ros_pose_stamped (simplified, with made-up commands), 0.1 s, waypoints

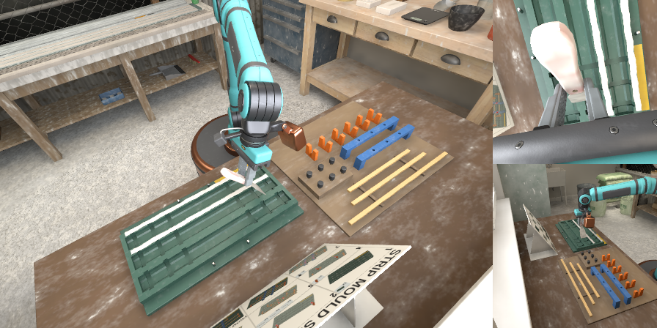R 521 -531 160, -9 -27 -96, -94 35 -1, 25. Base. Camera 822 -851 695, -45 50 -74, 80 59 -9
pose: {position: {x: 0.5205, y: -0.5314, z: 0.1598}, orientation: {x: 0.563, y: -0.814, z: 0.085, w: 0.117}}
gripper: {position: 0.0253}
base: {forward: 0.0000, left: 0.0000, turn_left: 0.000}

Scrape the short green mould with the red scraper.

pose: {position: {x: 0.4915, y: -0.5803, z: 0.1640}, orientation: {x: 0.562, y: -0.815, z: 0.082, w: 0.113}}
gripper: {position: 0.0003}
base: {forward: -0.0002, left: 0.0003, turn_left: 0.000}
